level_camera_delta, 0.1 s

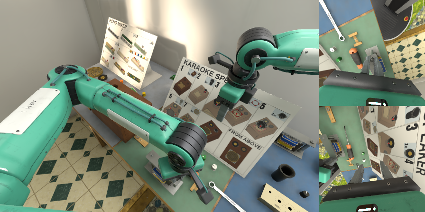R 207 369 316, 1 100 0, 69 0 73, 50. L 55 501 163, 0 100 0, -96 0 -26, 13. Base. Camera 593, 0 73 68, 100 0 0

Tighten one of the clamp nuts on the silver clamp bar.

L500501500499522500496 B500500500
